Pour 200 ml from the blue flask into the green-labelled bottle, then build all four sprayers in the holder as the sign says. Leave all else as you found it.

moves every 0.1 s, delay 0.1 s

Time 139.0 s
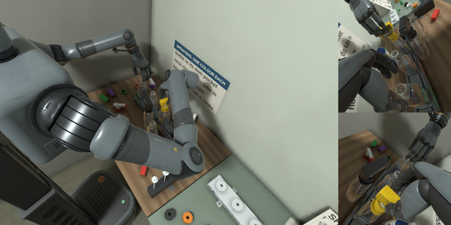C550 R508671413501600499435501576019t516526623i525563625m506559624r487556621e520625308 L470675459502600503424499565058t517491624i527416624m506416625r484416621e378633431

hold
R500505500
R500509500
R500512499
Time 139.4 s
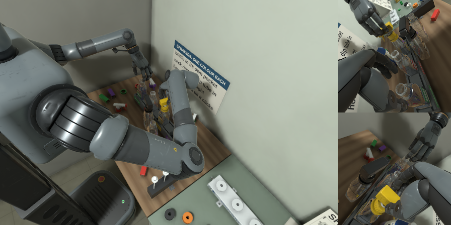C550 R508671413501600499435501576019t517526623i525563625m506559624r487556621e520625308 L470675459502600504424499565058t517491624i527416624m506416625r484416621e378633431

R500515499
R500516499499500500500
hold
hold
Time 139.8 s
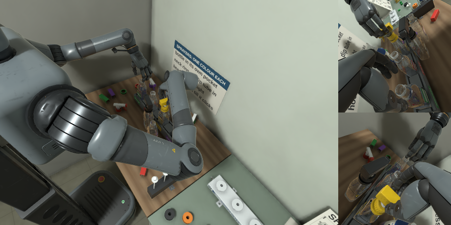C550 R508672413502600500436501576019t516525623i525562624m506559624r487556621e520625309 L470675459502600504424499565058t517491624i527416624m506416625r484416621e378633431

R501511499
R501507499
R501503499
R501500499t503530490i499484494m500492497r500496499
